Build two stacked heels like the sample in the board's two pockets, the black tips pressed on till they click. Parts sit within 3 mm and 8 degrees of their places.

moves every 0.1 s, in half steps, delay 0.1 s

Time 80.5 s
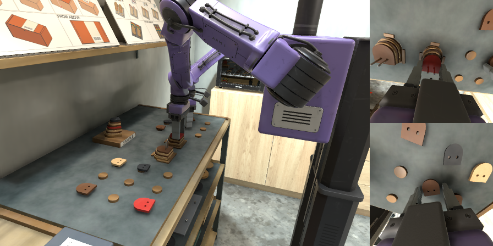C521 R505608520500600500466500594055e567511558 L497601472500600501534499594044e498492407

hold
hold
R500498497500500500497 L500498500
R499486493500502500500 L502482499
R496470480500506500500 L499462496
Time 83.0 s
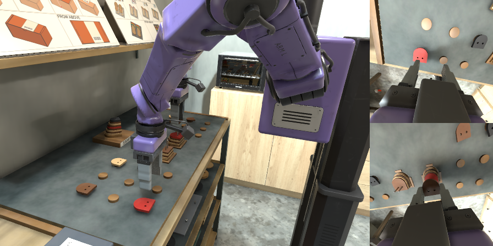C521 R495587473500600500533501594042e543492530 L481596385500600501527499596058e514489329

L494524461
L496514480
hold
hold
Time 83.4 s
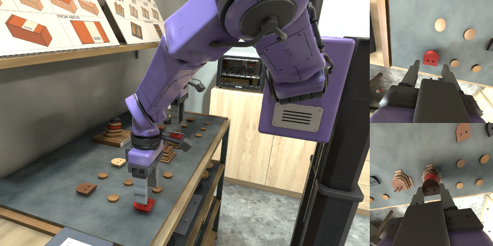C521 R495587473500600500533500594042e543492530 L480600379500600501526499596058e517491325

hold
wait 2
R506510498502502499500 L500506500
R512522496502504499500 L500512500
R512532496 L499516498
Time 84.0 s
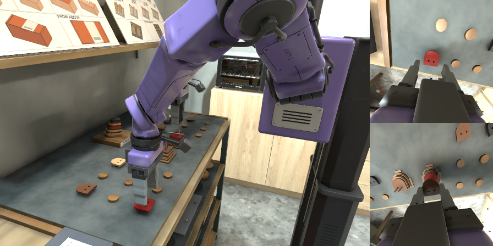C521 R496587473500600500533500594042e543492530 L479600378500600500526500596058e517491325

R509534495 L500518497
R506534498 L500520497
R503532500 L500522500e489516499
R503536500 L500522500e489518499
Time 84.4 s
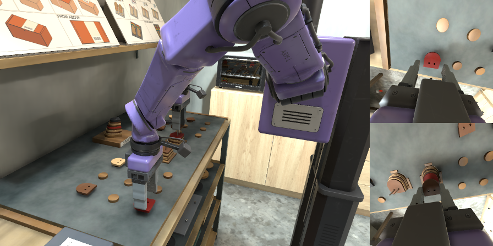C521 R497593472500600500535499594042e541494528 L479603378500600500526500596058e515493326

R500538500 L501522502500498500500
R500534500 L500520500
R500526500 L500518500
R500516500
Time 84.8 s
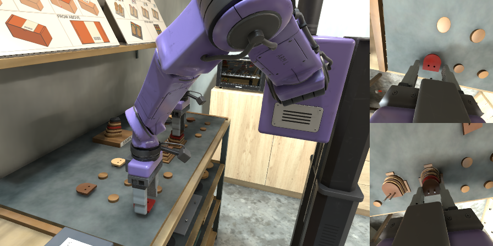C521 R497598472500600500535500594042e539496528 L479607378500600500526500597058e513495326

L500506500
hold
hold
hold
R500500500500500500511 L500500500500500500484
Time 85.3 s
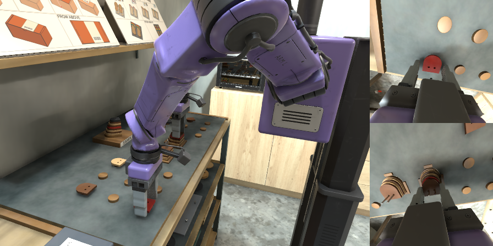C521 R497600472500600500535500594042e538497527 L479608378500600500526500597058e512496326

hold
hold
L500500500500500500497
R501490502e504502507 L501494504
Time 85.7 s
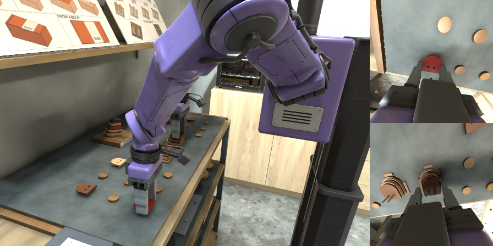C521 R497600472500600500535500594053e538497527 L479608378500600500526500597044e512496326

R501474502 L503480513
R499452514500496500500 L503466536500502500500
R498432535500492500500 L505456566e479474535
R495430566500488500500 L507454595500504500500e464468558
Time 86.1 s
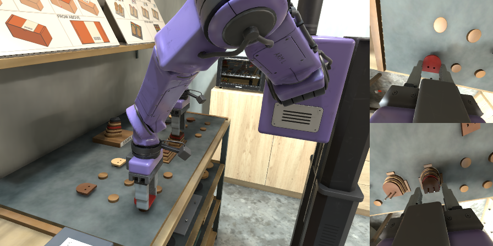C521 R497595473500600500534500594053e540496528 L479605381499600500526500597044e513494327

R491444600499484498500 L509454619e452466578
R490470624499480498500 L512454632502504499500e449462593
R488494637499478498500 L513454639502506499500e451464605
R489510641500476500500 L514456644502506499500e456466608
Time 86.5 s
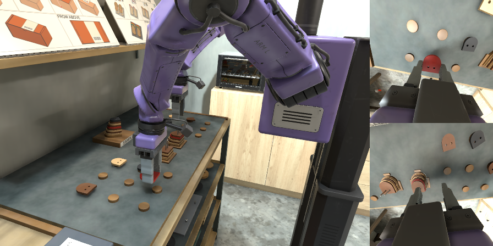C521 R496587488500600500525500597053e548494538 L481597398500600499528501596044e506488338

R489520641502476499500 L514456644502506499500e462472611
R490524643503474500500 L514458644502506499500e470476612
R490526643503474500500 L514458644502506499500e476482610
R490528643500476500500 L514462638e481488606
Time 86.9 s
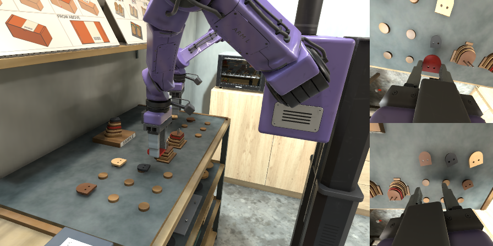C521 R494590510500600500512500599053e558499549 L483591421500600499531501595044e500483356

R489528641500476500500 L513468629503504500500e486494599
R489530635500480500500 L510480608e490498586
R491532621503482500500 L506494583e492504569
R491532600503486500500 L503502554e492508548
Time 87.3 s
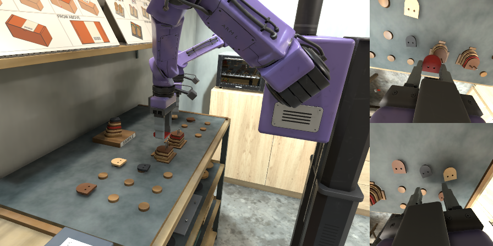C521 R492594532500600499499501600053e565506556 L485586440500600500533500595044e497481372

R494532575503490500500 L501504530
R495526548 L500504513500502500500
R497516525500496500500
hold
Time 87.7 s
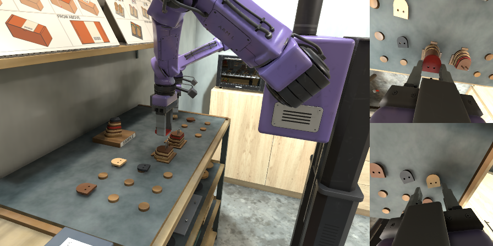C521 R491599544501600500494500600053e567511558 L486587445500600500533500594044e497482378

R500502503
hold
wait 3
R500506500 L506510498500498500500
R500512500 L513520497
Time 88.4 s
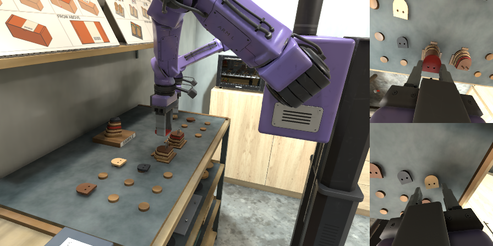C521 R491600545500600500493500600053e567511558 L486587445500600500534500594044e496483378

R500516503 L515530496501496502500
R500518503 L513534497
R498520501 L506532498
R500522500 L503532497
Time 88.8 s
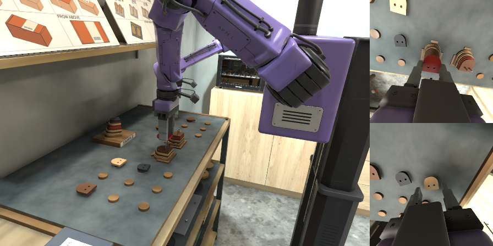C521 R491602545501600500493500600053e566512558 L487591445500600500532500595044e496483380

R500522500501500502500 L502540499
R500522500 L500548500e484526515
R500520500 L500544500e484526515
R500518500 L500534500e488522510
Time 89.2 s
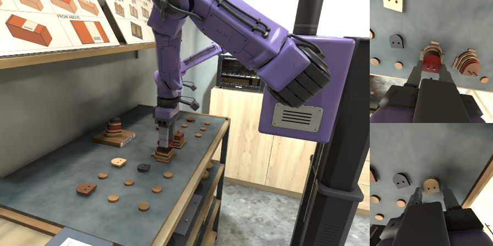C521 R491606545500600501493499600053e565513558 L488598445500600500532500595044e495485383

R500512500 L500520500e494512508
Le498506504
hold
hold
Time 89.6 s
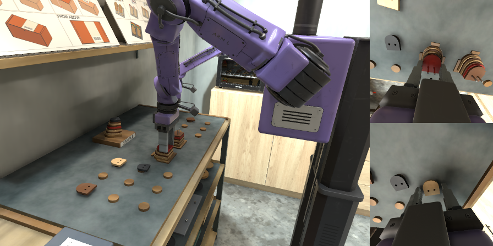C521 R491608545500600501493499600053e565514558 L488601445499600500532500595044e493488384

R500500500500502500484 L500500500500500500511
hold
hold
hold
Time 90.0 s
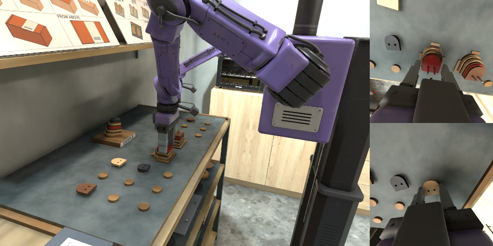C521 R491608545500600501494499600039e565514558 L488601445499600500532500595055e493488384

R500498497 L500498500
R501486492500500500497 L500482500
R500474482 L497462497
R503464456500504500500e504482499 L487438485
R505458427500510500500e498476494 L473422467
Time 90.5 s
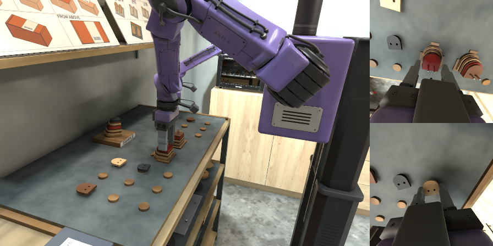C521 R491606544500600501494499600039e565513558 L487598445499600500532500595055e494487383

R507458398500514500500 L448428442
R508458383500518500500 L427448420e508496403
R508460374500520500500 L412476404e501516403
R509462372500522500500 L407498398e498528409
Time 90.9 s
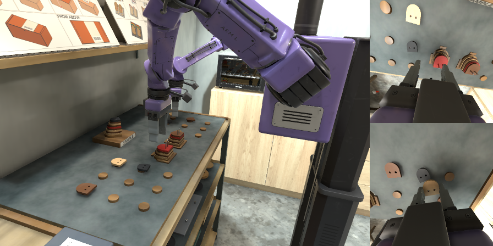C521 R492599528500600501502499600039e563509556 L479588436499600501532500595055e496483372

R509462372499524498500 L402514396e498536419
R510464370499524498500 L404522395e499540429
R510462370497524500500 L404524395e498542434
R510462370498524501500 L404526395e497542443
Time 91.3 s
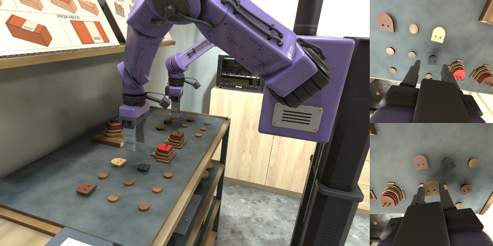C521 R493593508500600501514499599039e557502550 L464589420500600501532499595055e496488358

R510464370500524500500 L404526395500498500500e498544450
R510468373500522500500 L405530397e497544458
R509474379500520500500 L412532404e495544468
R507480391500516500500 L423532415e492542478
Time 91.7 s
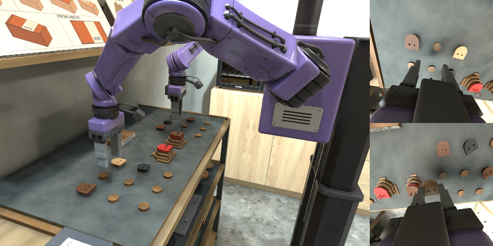C521 R494588488500600501527499596039e550495540 L448594404500600501531499595055e495495349

R507492414499512498500 L441532434e491536486
R505502437 L458530455498500501500
R504506463497504500500 L476522473
R502504483498502501500
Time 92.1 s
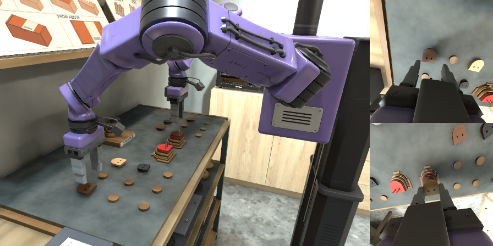C521 R495586474500600501533499594039e544492531 L439599394500600501531499595055e494501346

R501502494
hold
L500500500
hold
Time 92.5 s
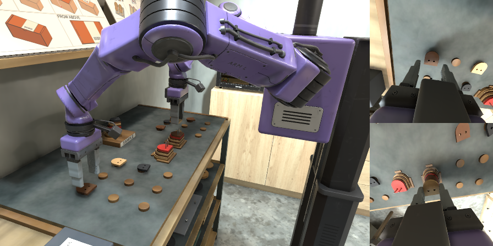C521 R495587473500600500534500594039e543492529 L438600393500600500531500595055e494502346

hold
R509510498 L500506503
R515522496499500498500 L501512502
R516532495 L500518500
R510534497 L500520500
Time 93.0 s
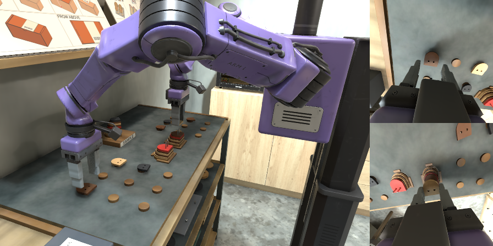C521 R496589472500600500534500594039e542492529 L438601393500600500531500595055e494502347

R506534498 L500522500
R502532499e489518499 L500522500
R500532500e489520499 L500522500
R500530500e489520499 L500522500
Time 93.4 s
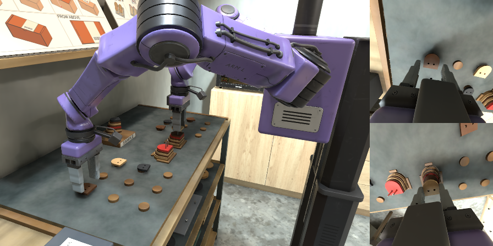C521 R497594472500600500534500594039e541494528 L438604393500600500531500595055e493504347

R500526500e490516498 L500520500
R500518500 L498518501
R500512500
L500508500
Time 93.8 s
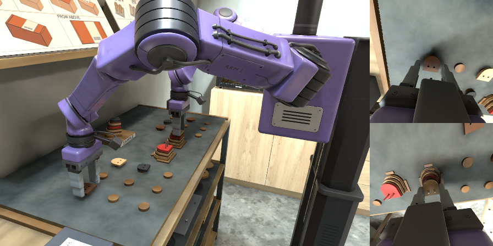C521 R497598472500600500534500594039e539497528 L438607393500600500531500595055e492505348

hold
hold
hold
R501500502500500500511 L500500500500500500484
hold
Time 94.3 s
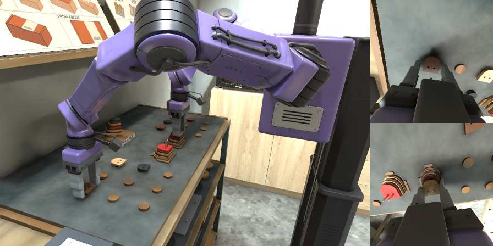C521 R497599472500600500534500594039e539497528 L438608393500600500531500595055e491506349

hold
hold
R500490500 L504492505
R500476500 L510478510500500500497
R503456513500496500500 L526464528e509476498
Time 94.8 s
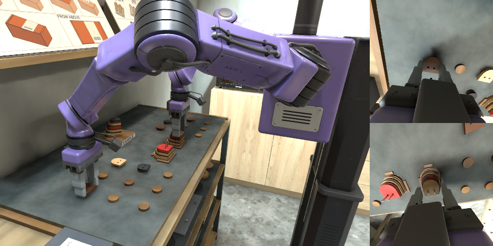C521 R497598472500600500534500594050e539497528 L438608393500600500531500595042e491506349

R508438532500490500500 L547456552e509466505
R515438563500482500500 L568454576e508458516
R521452592500476500500 L584452594499502498500e507452528
R525474613500472500500 L593454605e506448539
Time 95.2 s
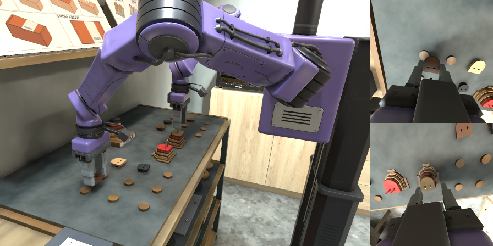C521 R498590476500600500530500595050e544493533 L444602399500600501531500595042e493501349

R527496625500470500500 L597454609e505448550
R528510627500468500500 L598456611500502500500e506448557
R528520627502466499500 L600456610e507450562
R528524627502464499500 L600458610e507454569
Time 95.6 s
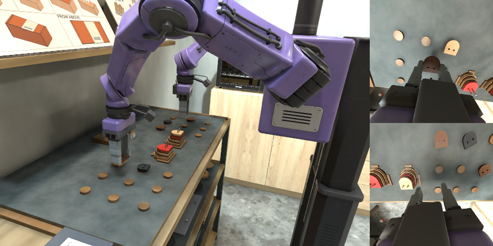C521 R502588494500600499514501599050e557495546 L458595416500600500532500595042e494492356

R530526628502464499500 L600460610e509456575
R530528628502466499500 L594464606499502498500e511462576
R530528628502466499500 L588470598
R526530621500470500500 L575480583
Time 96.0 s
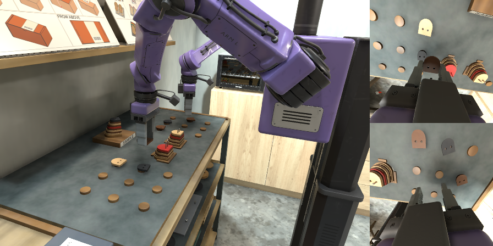C521 R507591514500600500495500600050e570502557 L474588433499600500533500595042e495485368

R523532610500474500500 L559494563502502499500
R519532590501480502500e555538523 L540504542
R516532567503486500500e535532515
R509526542
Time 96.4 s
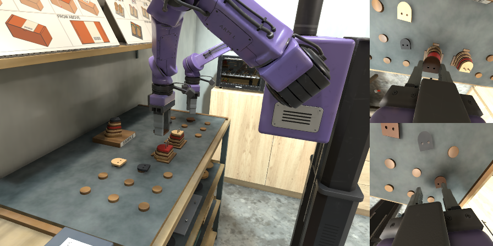C521 R511596532500600499480501598050e582509563 L484586445500600499534501594042e497482378

R505518522502496499500 L503502503
hold
hold
hold
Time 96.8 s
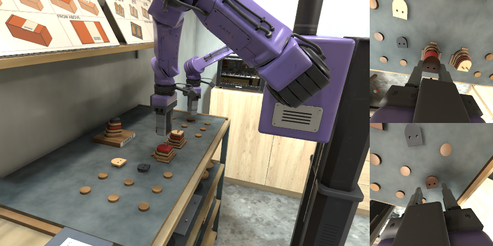C521 R512600538500600500476500597050e584511564 L486587446500600500534500594042e497482379

hold
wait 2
R500504500 L507510496500498500500
R500510500 L513520494
R500516500 L515530493
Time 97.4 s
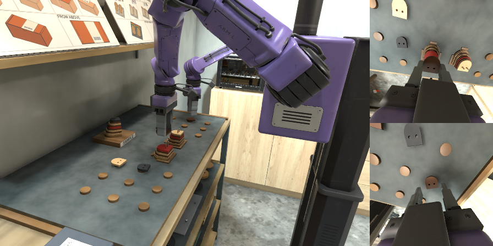C521 R512600538500600500476500597050e584511564 L486588446500600500533500594042e497482379

R498518501 L512534496500498500500e492512509
R498520501 L506534498e490516510
R498520501 L502534499e489516512
R500522500 L500536500e489518514
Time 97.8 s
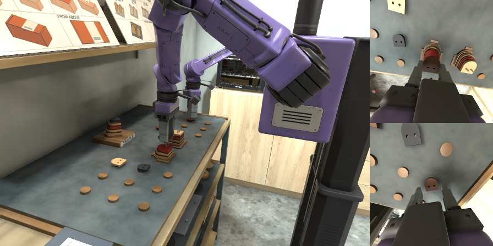C521 R512603538500600500476500597050e583512564 L488593445500600500532500595042e496483381

R500522500 L500538500e490518516
R500520500 L500534500e491516515
R500518500 L500526500e493512511
R500512500 L500516500e495508507
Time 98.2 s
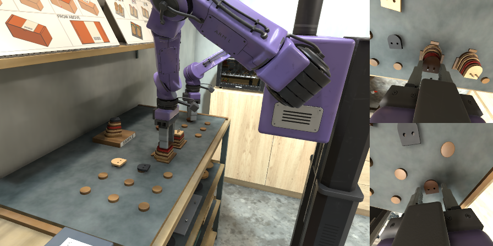C521 R512607538501600500476500597050e582513563 L488598445500600500532500595042e494486383

hold
hold
hold
R500500500498500501484 L500500500500500500511
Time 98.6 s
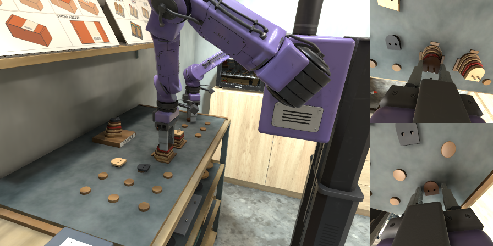C521 R512608538500600500476500597050e581513563 L488600445500600500532500595042e494487384

hold
hold
hold
hold
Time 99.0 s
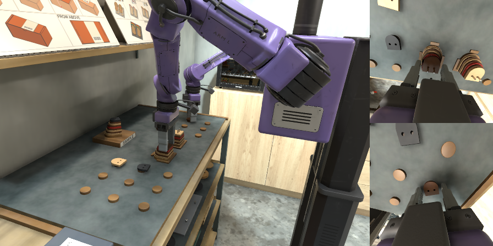C521 R512608538500600500476500597050e582513564 L488600445500600500532500595053e494487384

hold
R500498497 L500498497
R498486491 L499482498
R495472478500502500497 L495464497
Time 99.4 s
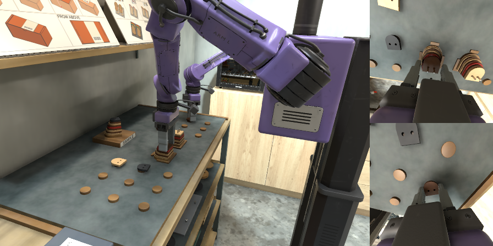C521 R512608538500600500476500597036e582514564 L488600445500600500532500595053e494487384

R488460450500508500500 L477444491500502500500
R482456421502516499500e462470485 L454436478
R475454394500524500500 L421454464500504500500
R470454378500530500500 L395482454500504500500e484526443
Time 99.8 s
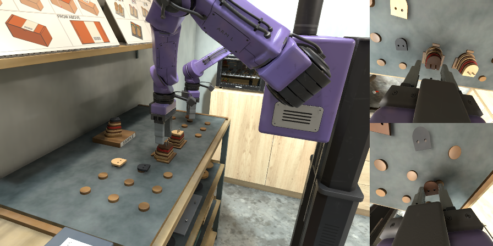C521 R510602530500600500481500598036e579510562 L484592443500600500533500594053e495484380

R468456369500536500500 L380516448500506500500e474546452
R467456364500538500500 L376536446e470558463
R468458363500540500500 L385546447498504501500e473558473
R468456363500540500500 L397544453498504501500
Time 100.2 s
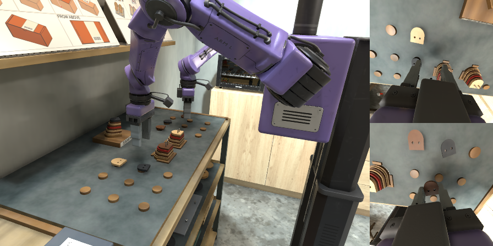C521 R504595510500600500500500600036e566503556 L465593436501600500536500593053e492490372

R468458363499540498500e417456418 L420536462
R468458363497538500500e424460413 L439528472
R470466372497534500500e430468415 L463518483
R475474384498528501500e441474419 L481508492
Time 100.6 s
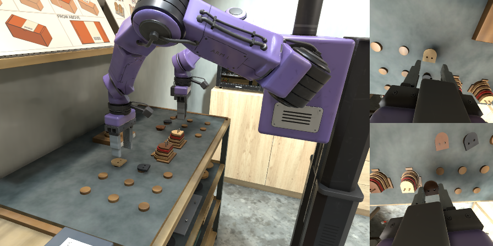C521 R499588488500600501521499598036e553495543 L452599430501600500537500593053e489498370

R479488408498520501500e453486433
R486500432498512501500e464496449
R491504461498508501500e478500469 L500500500
Re487502485
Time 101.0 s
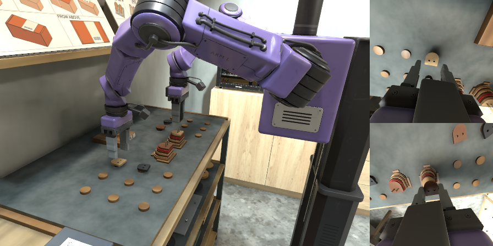C521 R496586474500600500532500595036e544492532 L451600429500600500537500593053e488499370

R498502494
hold
hold
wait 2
R506510498 L500508500
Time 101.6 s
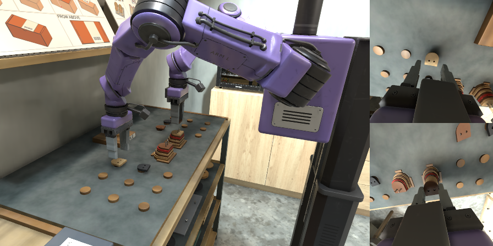C521 R495587472500600500533500594036e543492530 L451600429500600500537500593053e488499370

R512522496502500499500 L500516500503502500500
R515532496 L501524502
R510534497 L498526501
R506534498500502500500 L498528501
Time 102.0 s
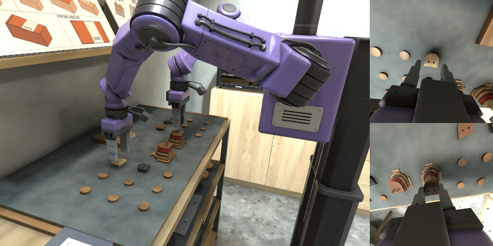C521 R497590472500600500533500594036e542493529 L451602429500600501538499593053e488500370

R503532500e490520500 L498528501
R503528500 L501526502
R500526500 L500520500
R500518500 L500514500
